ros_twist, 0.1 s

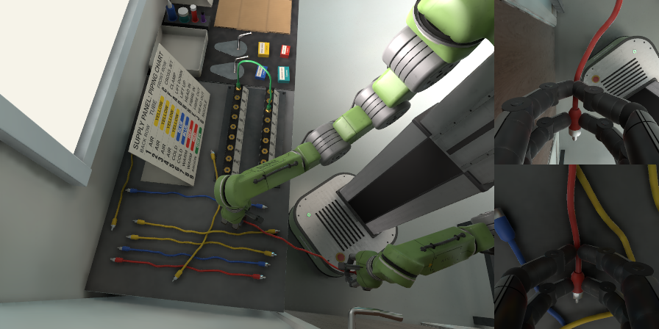R 528 -213 816, -3 5 -100, 90 44 0, 0, tips 19 -7 148, 18 9 147, -18 11 145, -18 -10 145. L 334 118 847, 3 -2 -100, -63 -78 0, 0, tips 18 1 145, 18 -7 147, -18 -12 146, -18 9 145. Base. Camera 647 -28 1776, -24 -31 -92, -83 55 3

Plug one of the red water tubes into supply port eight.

right_twist: {linear: {x: -0.006, y: 0.002, z: 0.080}, angular: {x: 0.00, y: 0.00, z: 0.00}}
right_gripper: {position: 0.000}
right_thumb: {thumb_x: 0.000, thumb_y: 0.000, thumb_z: 0.000}
right_index: {index_x: 0.000, index_y: 0.000, index_z: 0.000}
right_middle: {middle_x: 0.000, middle_y: 0.000, middle_z: 0.000}
right_ring: {ring_x: 0.000, ring_y: 0.000, ring_z: 0.000}
left_twist: {linear: {x: 0.000, y: 0.000, z: 0.000}, angular: {x: 0.00, y: 0.00, z: 0.00}}
left_gripper: {position: 0.000}
left_thumb: {thumb_x: 0.000, thumb_y: 0.000, thumb_z: 0.000}
left_index: {index_x: 0.000, index_y: 0.000, index_z: 0.000}
left_middle: {middle_x: 0.000, middle_y: 0.000, middle_z: 0.000}
left_ring: {ring_x: 0.000, ring_y: 0.000, ring_z: 0.000}
cmd_vel: {linear: {x: 0.000, y: 0.000}, angular: {z: 0.00}}
